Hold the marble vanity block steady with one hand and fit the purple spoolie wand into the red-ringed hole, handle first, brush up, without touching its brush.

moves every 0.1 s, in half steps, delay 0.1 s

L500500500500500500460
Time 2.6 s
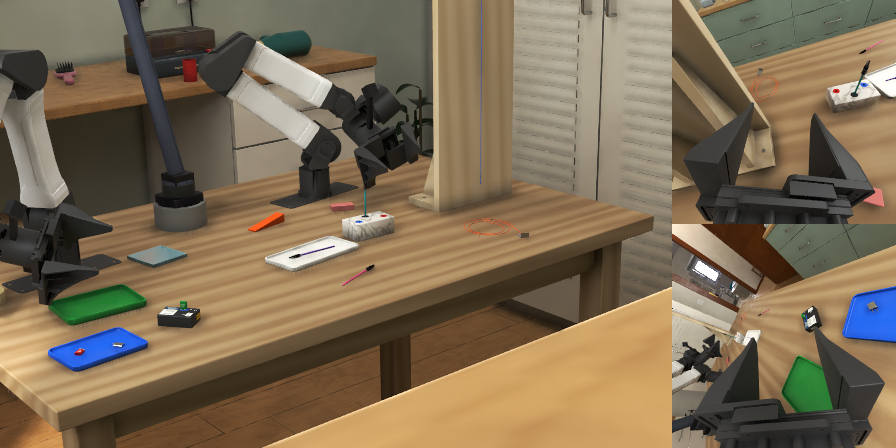C518 R404639638597526497480564426075 L523642768549537421415541467075

R502500501497498501500 L497498497501504496460
R504500501496496501500 L490498492505508491460
R509498503490490503500 L480494484511518483482
R517498506485484505500 L469490474516528474500
R522500510480478508500 L459486466520538463500
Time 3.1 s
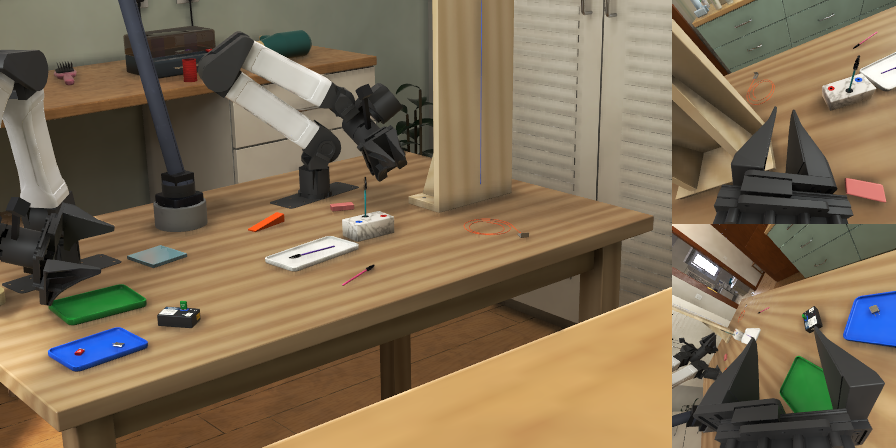C518 R406639639596527500483560422075 L520641766545537419416549476020

R523500513476472508500 L452490461523546455500
R525498513474470508500 L446490461524552451500
R527498514474470508500 L445490465522554451500
R528500517475470506500 L443492471522554451500
R526502516475470506500 L444494473522554452500
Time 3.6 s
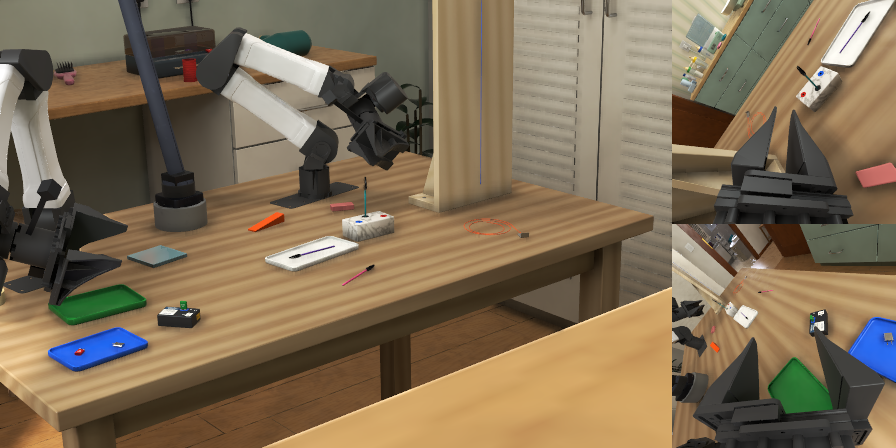C518 R412639642592535516500542409075 L507639757524539411441578519020

R525502518473468505500 L445494476521558454500
R525504518473468505500 L448494479519558454500
R525504518473468503500 L452494480520560456500
R525504518476468502500 L457494478521562459500
R525504520476468502500 L466496477523562461500
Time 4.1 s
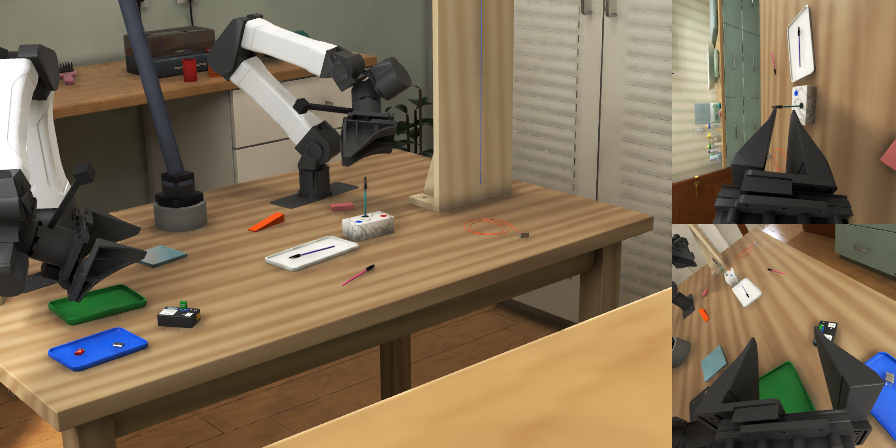C518 R418639646585543531524521405075 L494637751496551414493586551020

R524504522476468502500 L468500476523562461500
R522506521474468501500 L473504475524562462500
R520506520474468501500 L476506472524562462500
R520506520475468499500 L480510467524562464500
R524506522475468499500 L482516462526564465500
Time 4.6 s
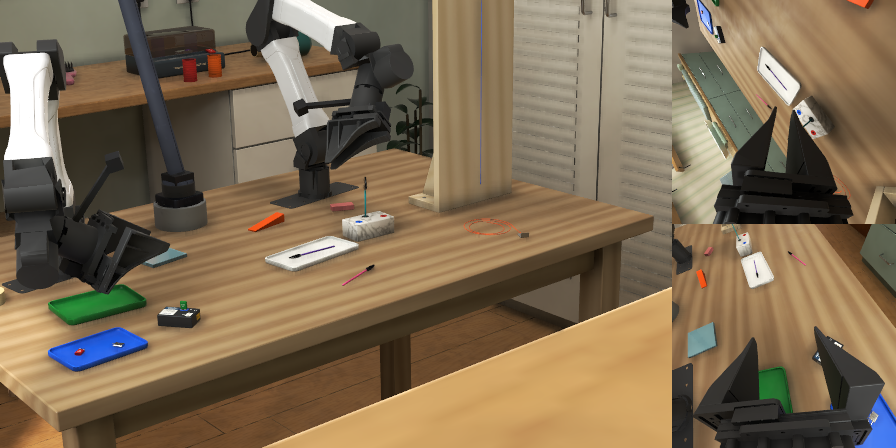C518 R424640652574552543549502413075 L487637744475571434549568555020

R524506522475468499500 L485520458526562463500
R524506522475466497500 L484522456524562462500
R522506521477468498500 L483524453524562462500
R519506518480472497500 L485528454524562464500
R514506514484478498500 L485530454522564463500
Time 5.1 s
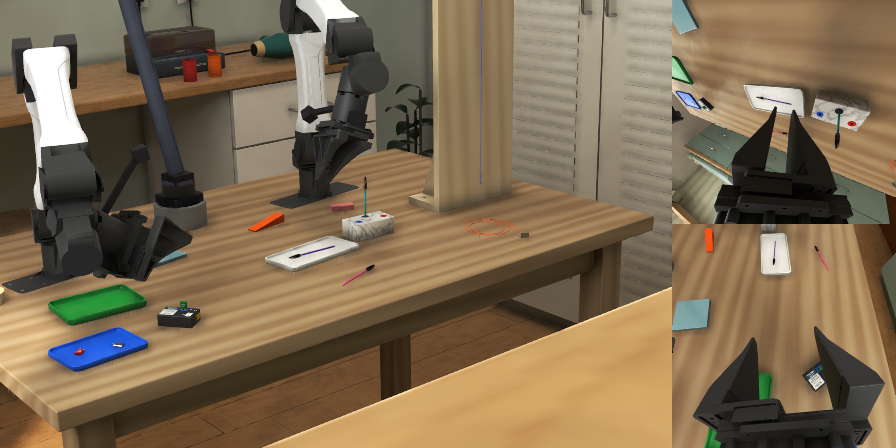C518 R430642657562560551571485431075 L483642733474590466589536528020

R510504508490486498500 L483532453522564463500
R507504505494492500500 L483532453522564463500
L485534454522564463500
L488532457521564465500
L489530455521566465500
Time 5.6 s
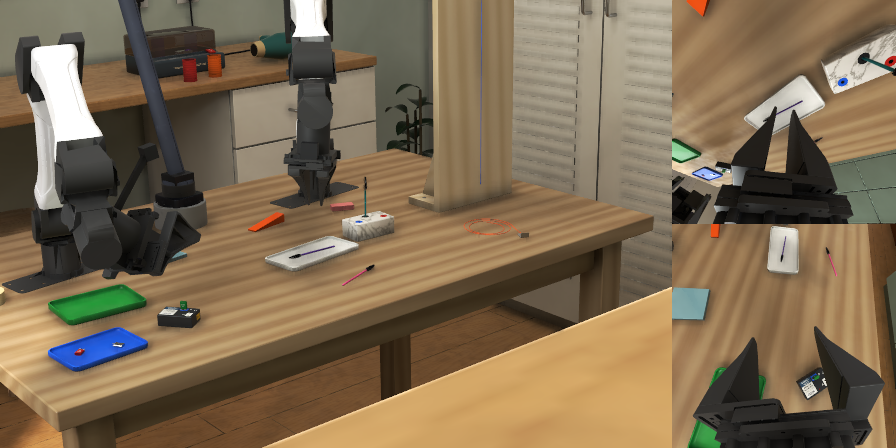C518 R432642659558562552576480438075 L480650721494600493597505478020

L490526456521566467500
L489524455522566468500
L488520457522562470500
L488516462520556473500
L491512471518544479500
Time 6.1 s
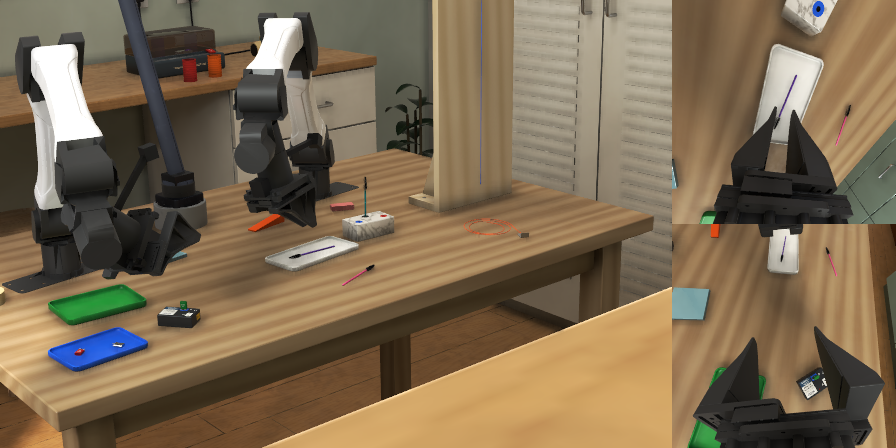C518 R432642659558562552576480438075 L478656710521597506570489430020

L492510480514530486500
L495506490507516492500
L498504495
L499502497
hold
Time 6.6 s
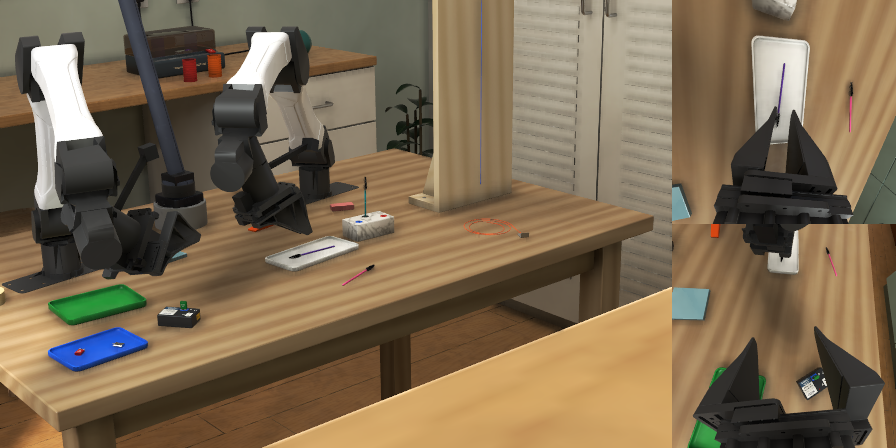C518 R432642659558562552576480438075 L476657707531595509556489418020

L500502500503502499497
L502506501504502499500
L505514504506502500500
L508524507512502502500
L515534512518502502500
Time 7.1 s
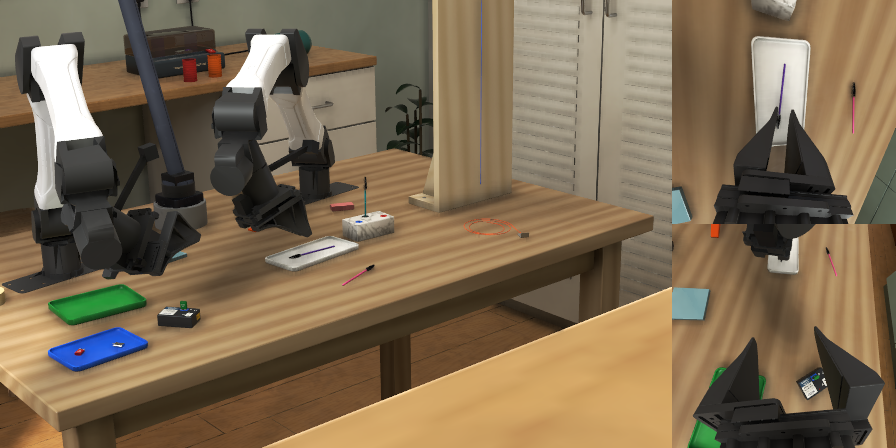C518 R432642659558562552576480438075 L477658707531594511555492417017

L519538513518500502500
L516536510515500501500
L511528506508500501500
L503522503
hold
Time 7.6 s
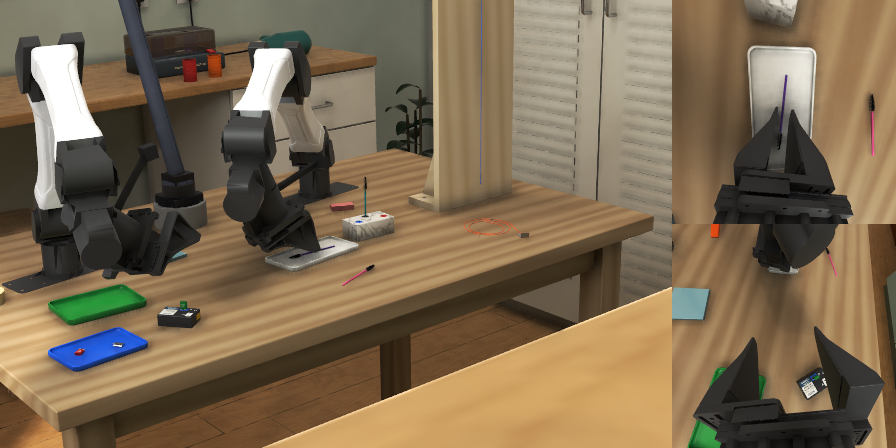C518 R432642659558562552576480438075 L480666709530593521554502416017

hold
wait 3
L502508501502500501483
hold
L500506500
hold
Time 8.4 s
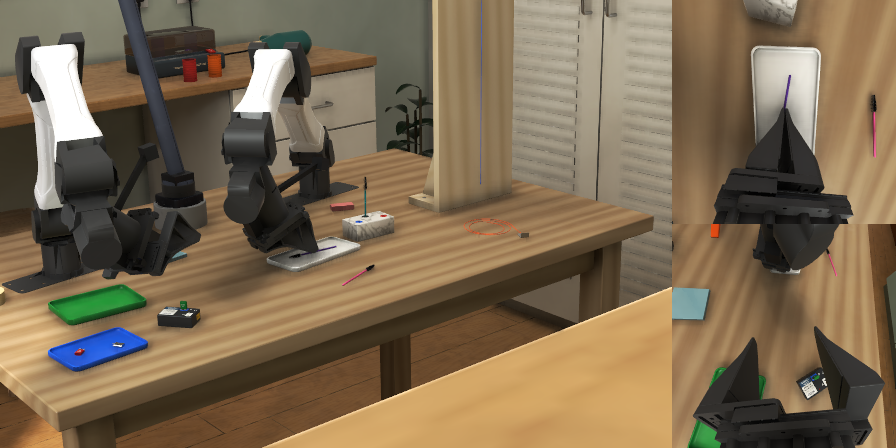C518 R432642659558562552576480438075 L480666709530593521554502416002

hold
L502506501
L500504500
hold
L502502501
L500496500
L498486499498500499500
L502474501494498500500
L503462499491498501500
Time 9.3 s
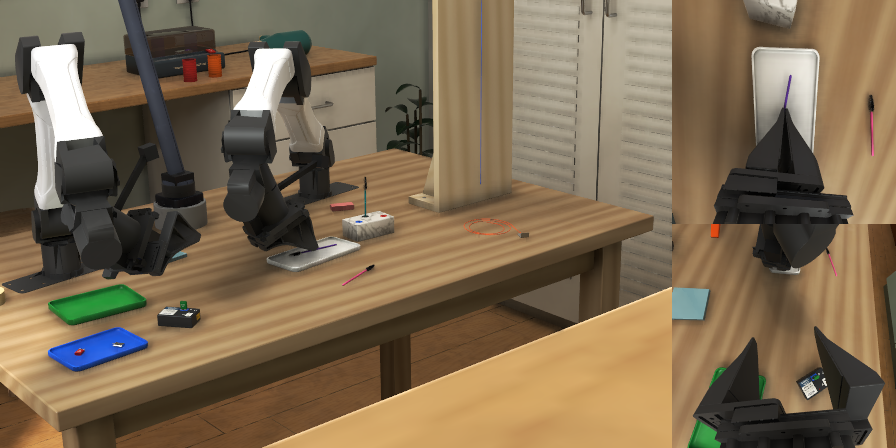C518 R432642659558562552576480438075 L480665709530593521554501416002

L500462500491500501500
L498470499
L502482501496500499500
hold
hold
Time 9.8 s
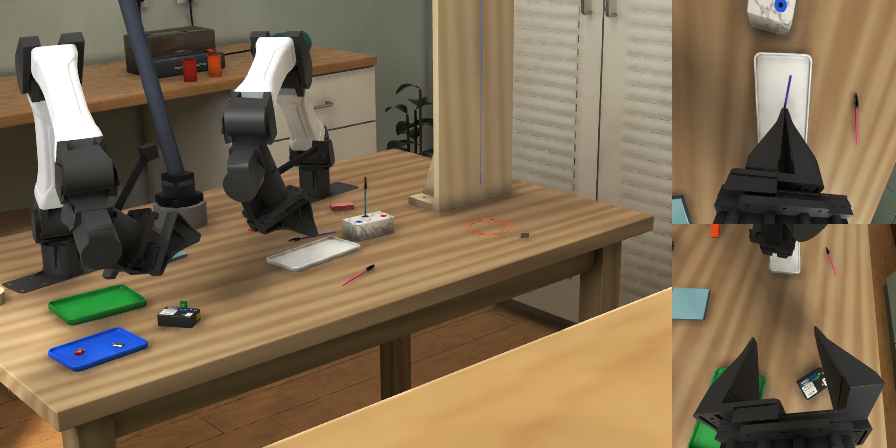C518 R432642659558562552576480438075 L480659709530594517554497416002

R502502501498498499500
R504502506496492501500 L506490500497496503500
R510504512491484501500 L513484505494492506500
R520510526484470503500 L522476510491486514500
R528516540478458503500 L533468514487478519500
R535518551470446500500 L546458519480470525500
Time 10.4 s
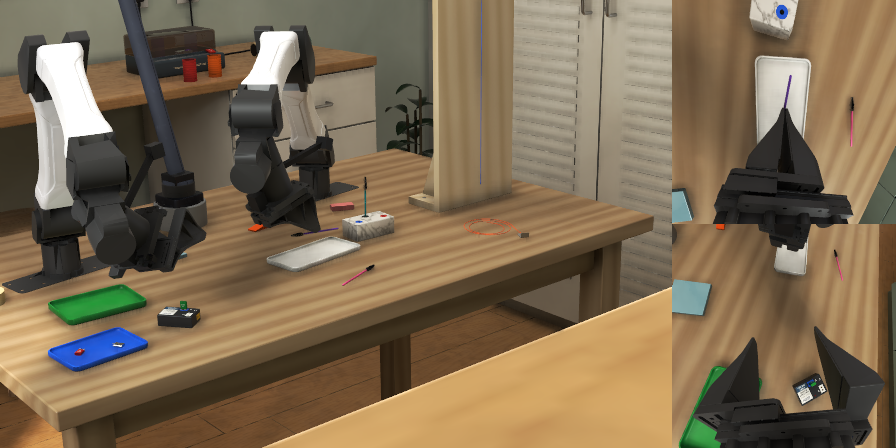C518 R434643662552566554583477448075 L482657710525596515559498419002

R540518555465438498500 L555452524473466528500
R544518554464438493500 L557448529468464531500
R547520551464438489500 L555450535464464529500
R551518553466438483500 L554452539461466526500
R556516552466438477500 L549456541458466521500
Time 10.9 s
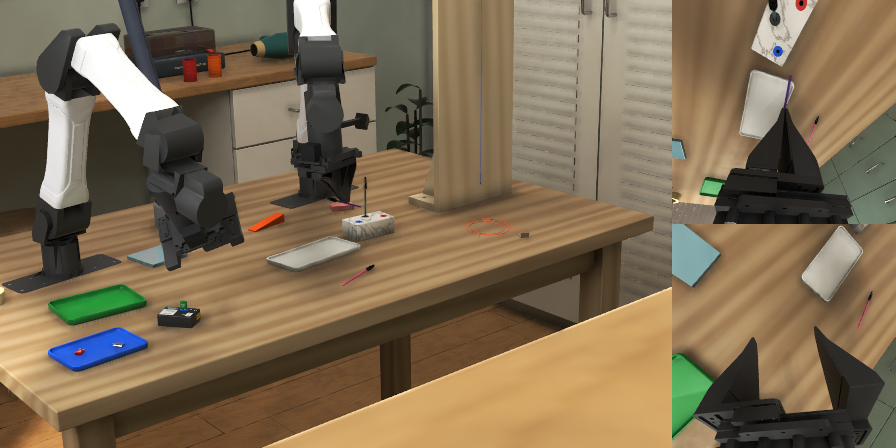C518 R444647675527580553594466503075 L496645716500600494580497440002

R560514552470438472500 L545462540453468517500
R562510552471440468500 L543468539451470512500
R565508556472440466500 L541476538450472508500
R569506557472442464500 L536486536451474506500
R572506560474442461500 L530498534452476504500
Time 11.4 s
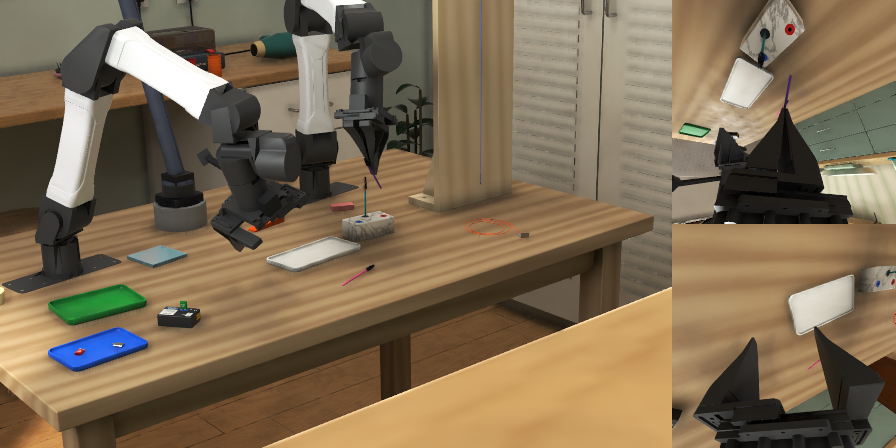C518 R459650688524587543567453558075 L508636725494589454594489467002

R570502564476442461500 L523508530454480504500
R569502568476442461500 L516516525457484506500
R570504570474440461500 L510522525458486510500
R564506570473442463500 L500526523458492515500
R561506571471442462500 L493528525460496517500
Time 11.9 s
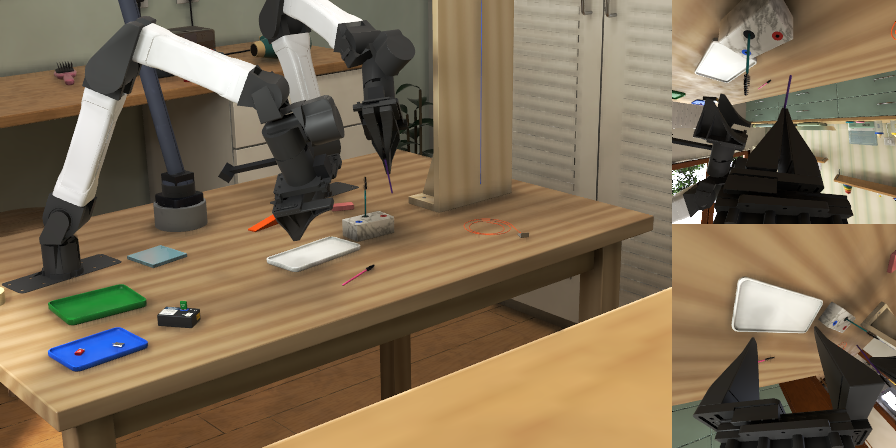C518 R477651704533586538512456589075 L514638732501564423598485489002

R557508572469442463500 L488524521469500516500
R553510570467444467500 L488518517476502515500
R548512568468450471500 L490512511481502510500
R538512560471456475500 L492508510488500509500
R526508546477468481500 L496502505494500504500
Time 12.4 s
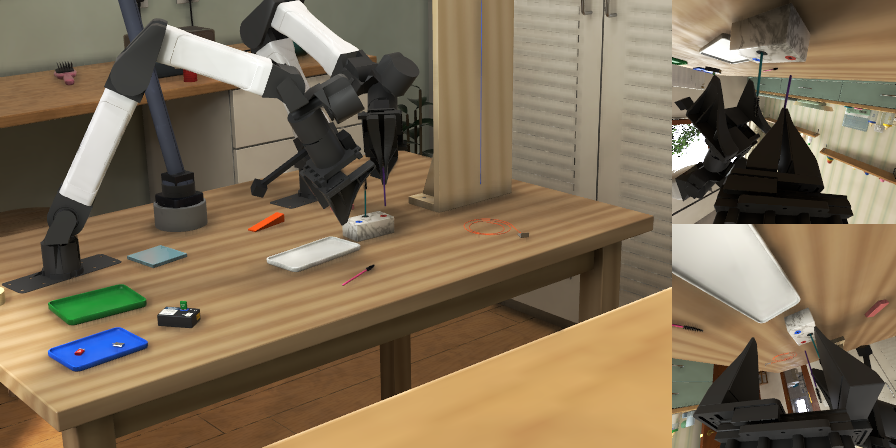C518 R491653722542584534458485590075 L512644737495542409600495492002

R516506531485480488500
R510502519494490494500
L497502501
hold
hold
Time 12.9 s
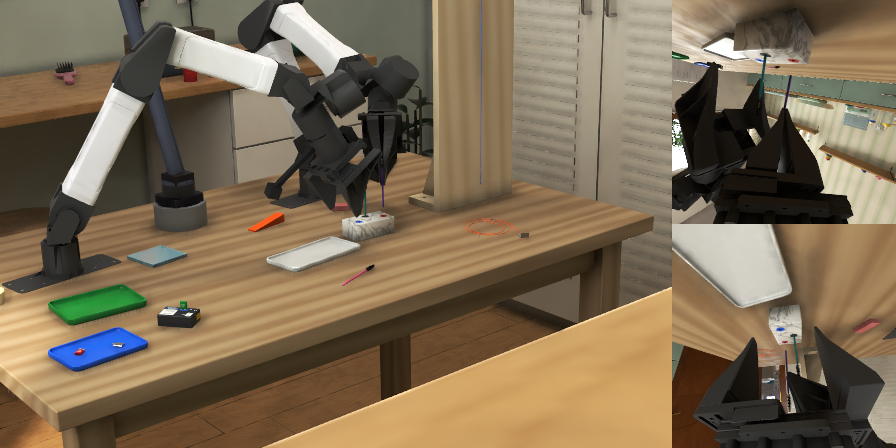C518 R494653729545584531444499583075 L511644738494540409600497492002

R506508502500500500497
R509516505503502499500
R512528507506504500500
R515536512508504501497
R513540516508504503500
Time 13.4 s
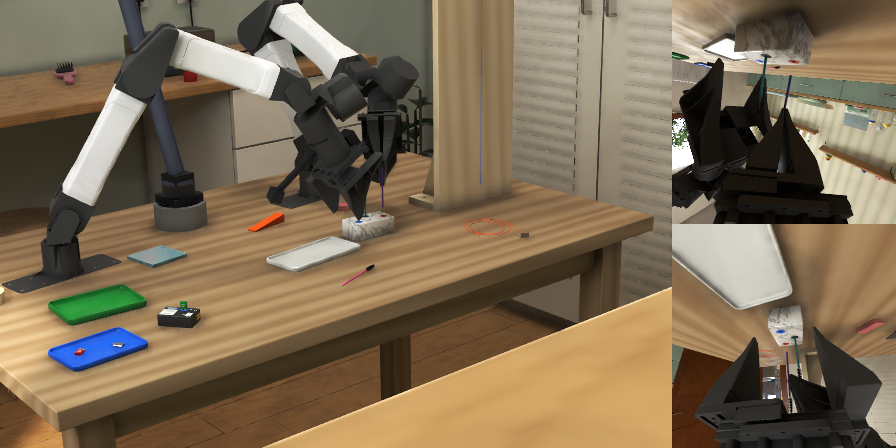C518 R495656730546583532445498583072 L512644738494540409600497492002

R512536509506504502497
R507528505
R504518501
R502510501
hold
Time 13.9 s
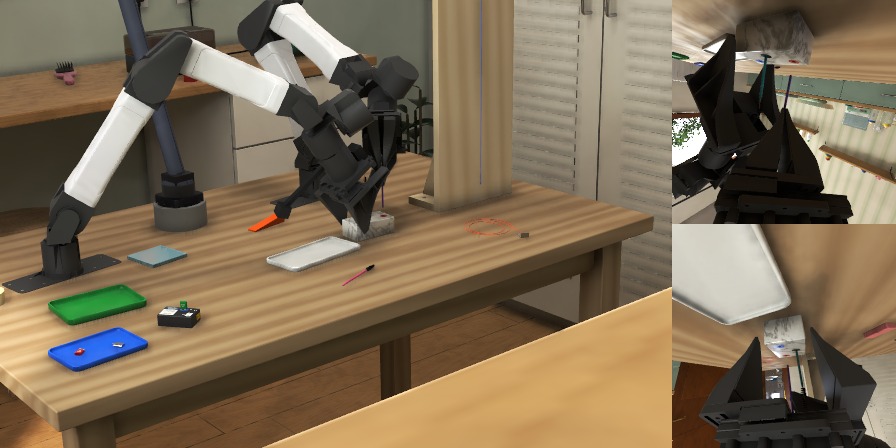C518 R498662732546582535446495584066 L512644738494540409600497492002

hold
R500508500501500503497
R499510502501500503496
hold
R500506500500500500497
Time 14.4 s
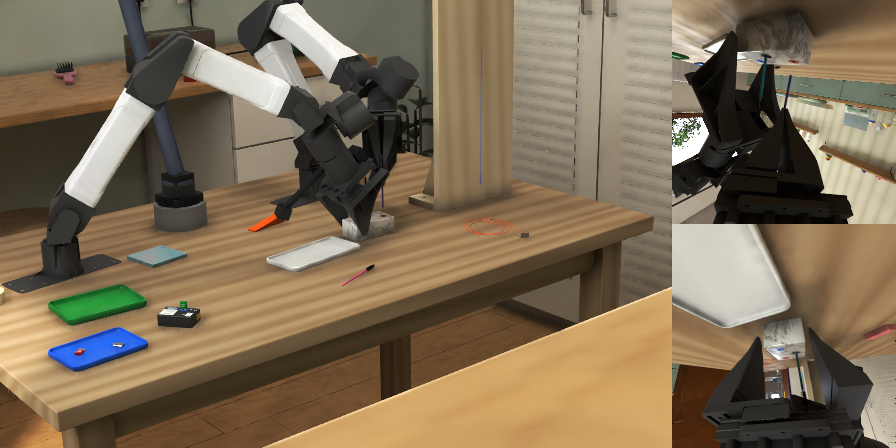C518 R498663733545582535446494584062 L511644738494540409600497492002

hold
R500508500499502502497 L500504500
L498508499
R500504500500500500497 L498510499499502502500
L500510500
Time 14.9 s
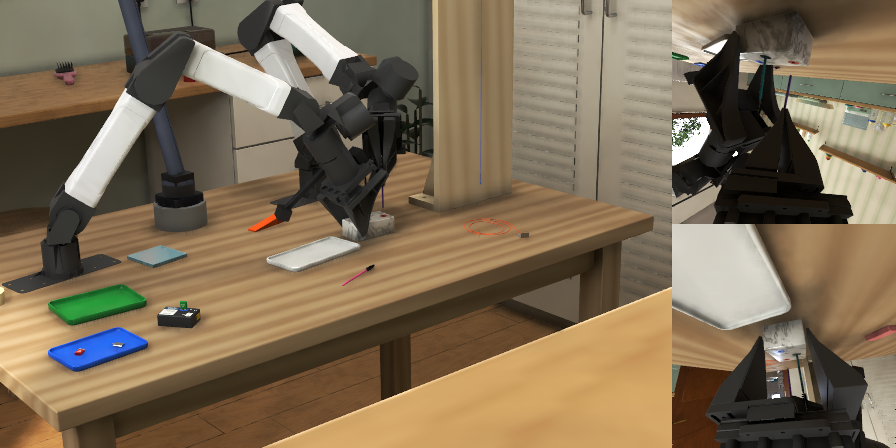C518 R498664733545582534447494584056 L511645738494540408600497492002

R499504502500500500497 L498508499
L500506500
R497502501499500502497
hold
R500502500500500500500 L499502502
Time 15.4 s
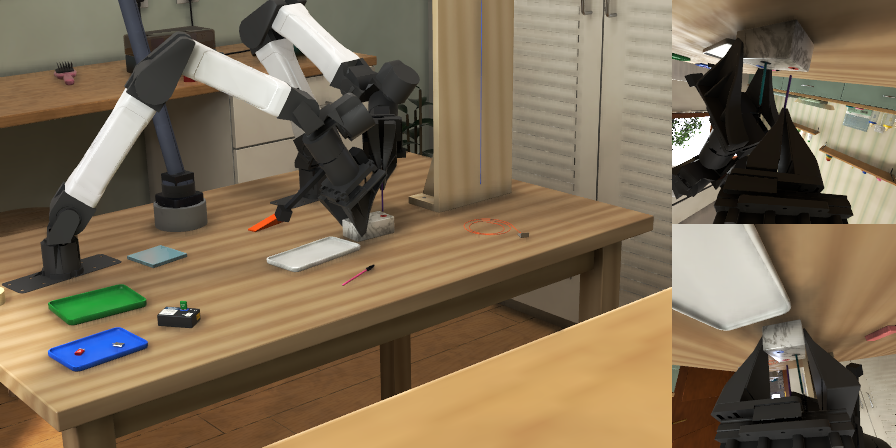C518 R498664733545582535447494584048 L512646738493540408600497491002

hold
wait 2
L499504502
L499506502501502498500
L500506500
L502506501501502498500
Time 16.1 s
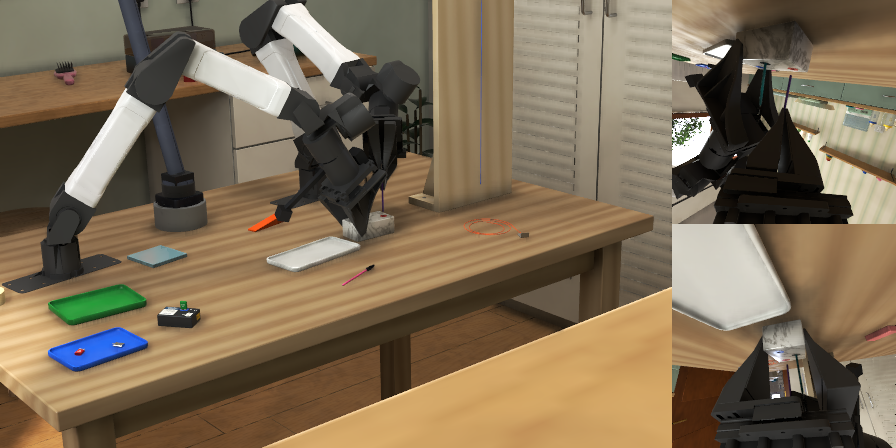C518 R498664733545582535447494584048 L512646738493540408600497491002

hold
hold
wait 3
L496504501
L494506500502502501500
L496508499
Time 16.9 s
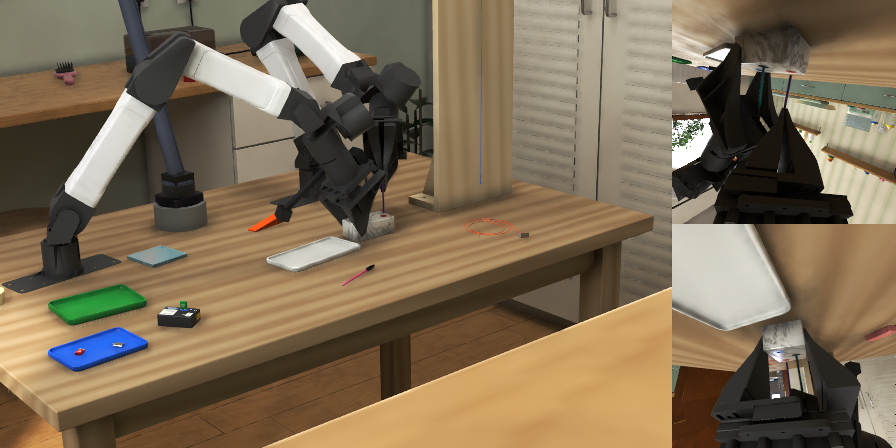C518 R498664733545582535447494584048 L511647738492540409599496490002

L498506499502502501500
L498506499502502501500
L498506499
L500508500503500503500
L498510499
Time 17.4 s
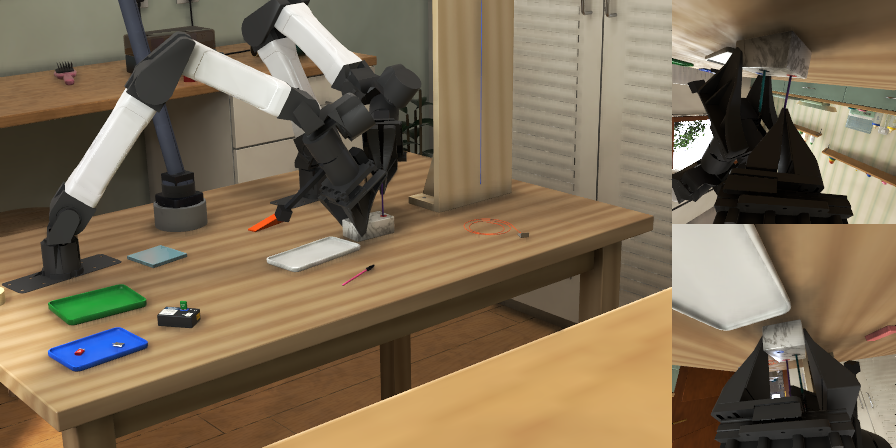C518 R498664733545582535447494584048 L511648738491541409599496489002

L497510501503500503500
hold
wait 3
L497510501501498503500
L499512502499498502500
L500516500497496501500
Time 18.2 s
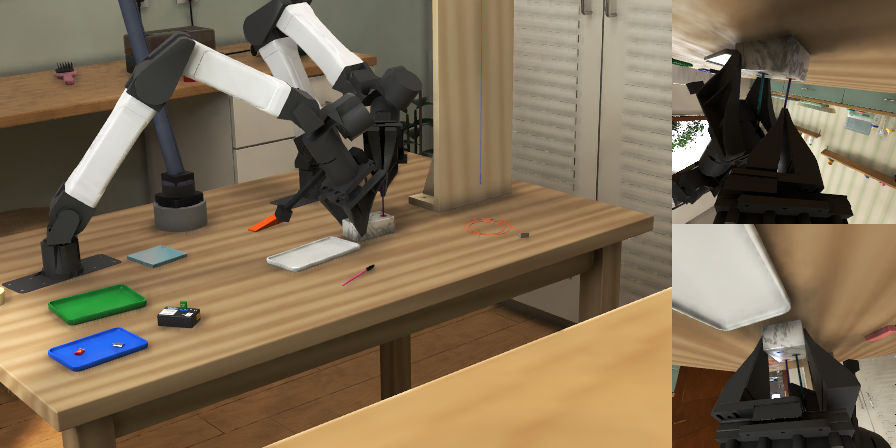C518 R498664733545582535447494584048 L511650737492541409599497490002

L501518498496496501500
L502522501
L497522501
L497518501
L498514499
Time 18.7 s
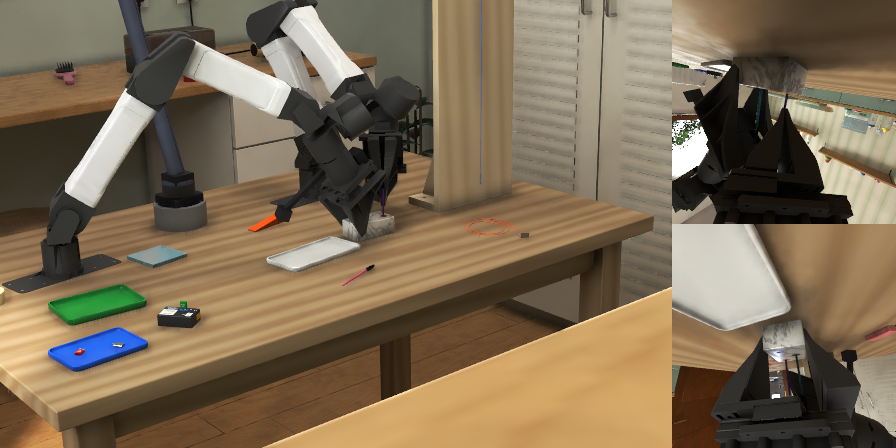C518 R498664733545582535447494584048 L512654738494539408600497492002

L498510499
hold
hold
L499508502502500501512
hold
hold
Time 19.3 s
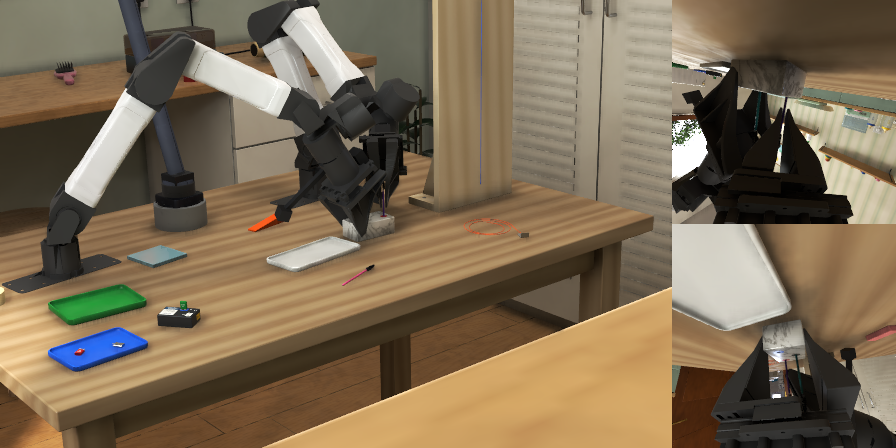C518 R498664733545582535447494584048 L512655737494539408600496492013

L497508501
hold
hold
R500502500500498500514 L501504504
L502502507
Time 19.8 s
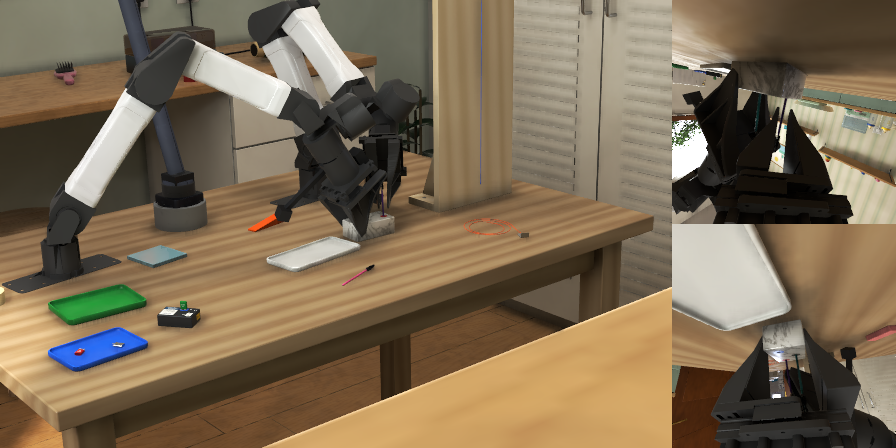C518 R498664732545582535447494585048 L512655737494539408600497492014

R499502504 L501494515
L504482523
L507468534
L508460548497500497500
R497502501 L507454558496500499537
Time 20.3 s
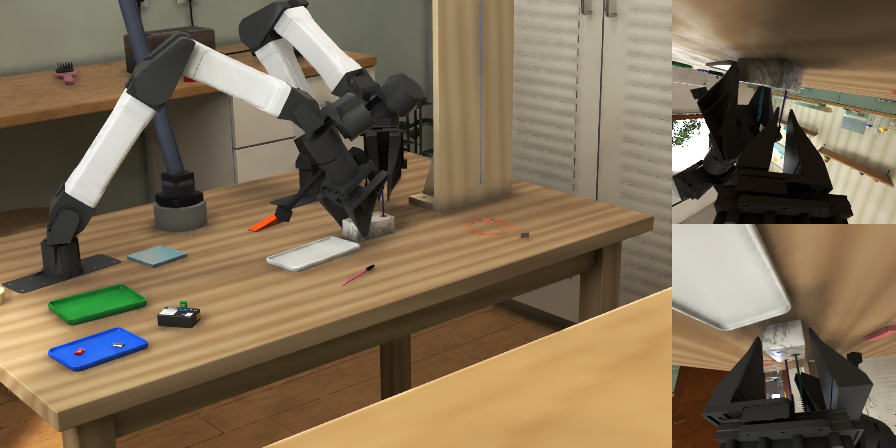C518 R498664733545582535446494584062 L513652744494540408600497492014

R496498499 L505450563498500499500
R493490495 L503452556
R489478496500500500500 L501462539498500499500
R484464492 L498476523
R479450488
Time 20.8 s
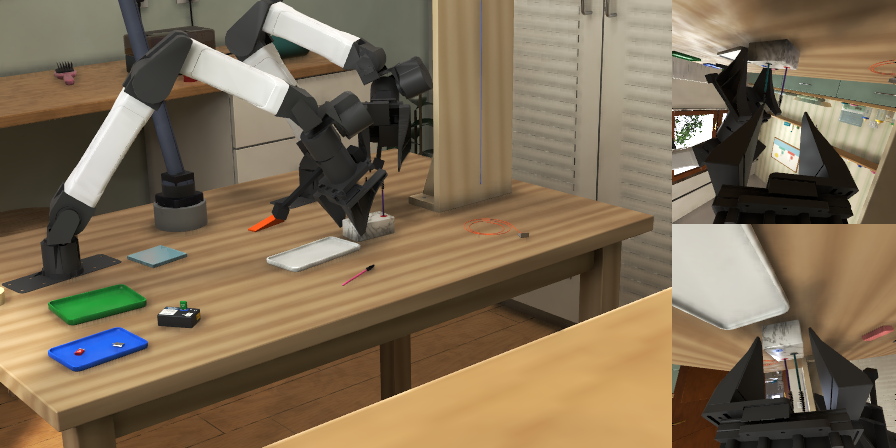C518 R497662732545582535447494584062 L513642756494539408600497492051

R474446484 L501494503
R473448482
R476458485
R481470489500500500500
R487484495
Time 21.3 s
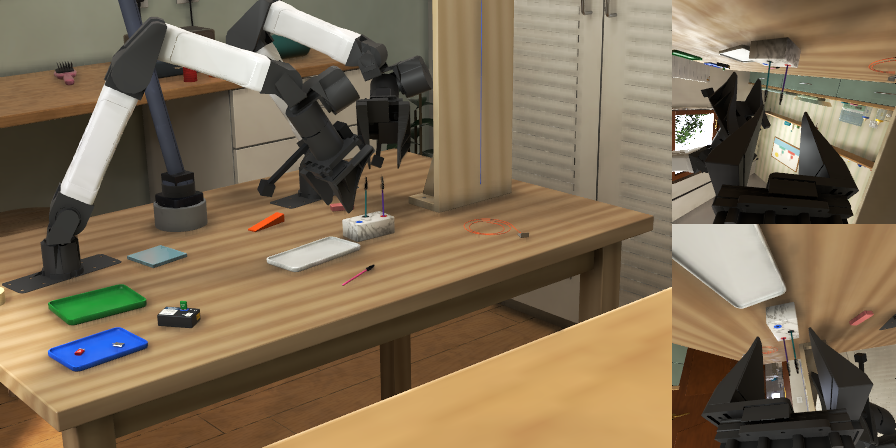C518 R491650728546582535447494584062 L513641757494539408600497492051

R492492497
hold
hold
hold
hold
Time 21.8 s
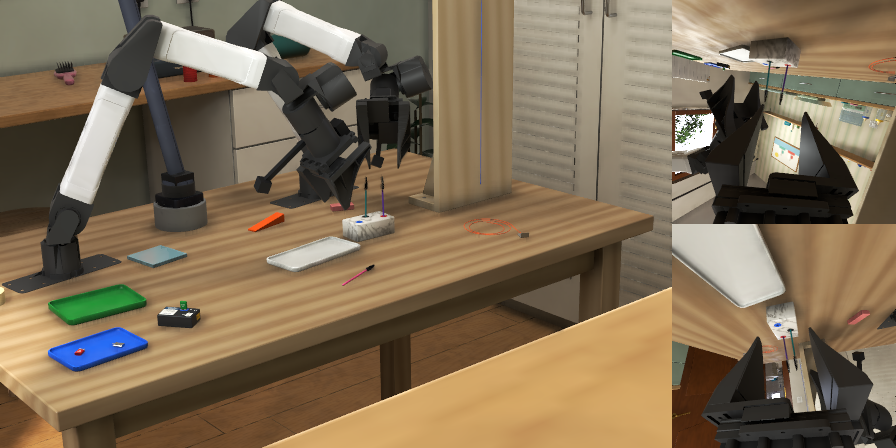C518 R490649728545582534447494584062 L513641757494539408600497492051

hold
hold
hold
hold
hold
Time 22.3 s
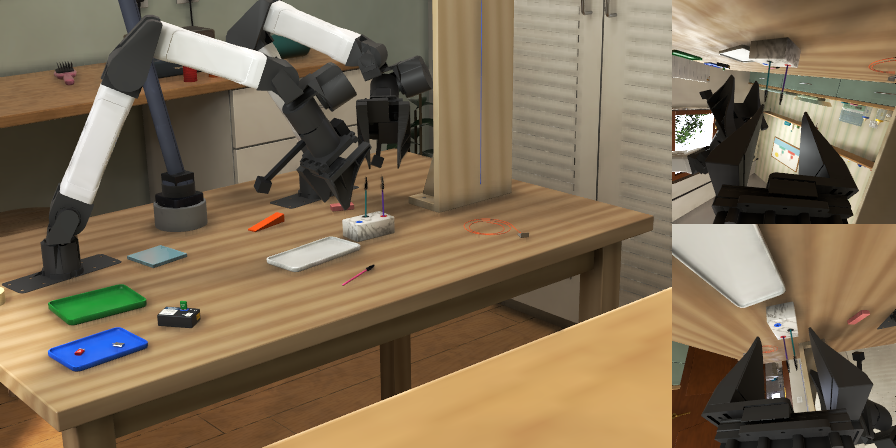C518 R490649728545582534447494584062 L513641757494539408600497492051

done
